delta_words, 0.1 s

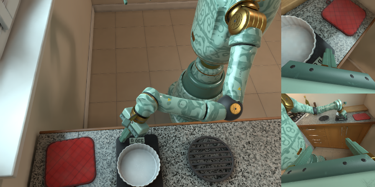R -8 638 922, 29 44 -85, -94 -4 -34, 110. L -65 838 325, -48 80 -36, -58 1 81, 0. Camera 883, 0 84 54, 100 -1 0

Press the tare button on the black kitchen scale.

R right 0 L left 1 down 10 near 1 tipaway 0
